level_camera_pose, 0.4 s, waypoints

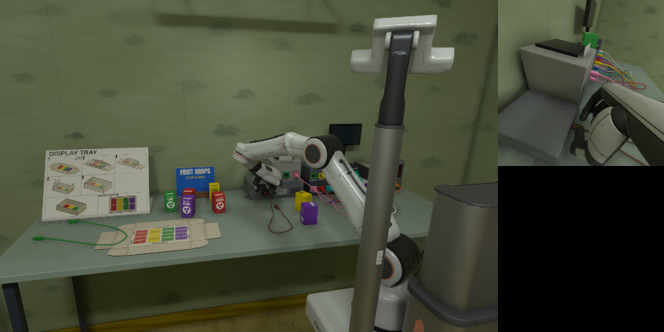R 93 526 1384, -7 92 39, 98 -1 19, 7, tips 25 46 154, 25 86 156, 9 63 91, -14 61 80, -32 59 73. Base. Camera 1391, 0 27 96, 100 -1 0
R523631596493592539598499519007t500500500i500500500m500500500r500500500l500500500 B500500500

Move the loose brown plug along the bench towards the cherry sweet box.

R525625586493591541598500518006t500501500m499499513r500495511l502497511
